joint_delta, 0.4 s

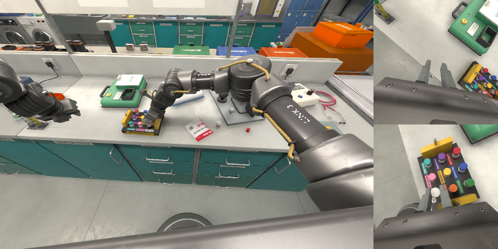R joints 93 -3 -108 72 -39 5 -83, 599 148 90, 17 55 -82, 95 -30 0, 21. L joints 113 59 -114 114 -71 -26 -18, 578 446 176, 56 20 -80, 34 -94 0, 26. Torso joints 765. Base. Camera 128 -7 578, 65 -6 -76, -10 -100 0

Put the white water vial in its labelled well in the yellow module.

R491499496495505496495494 B500500500
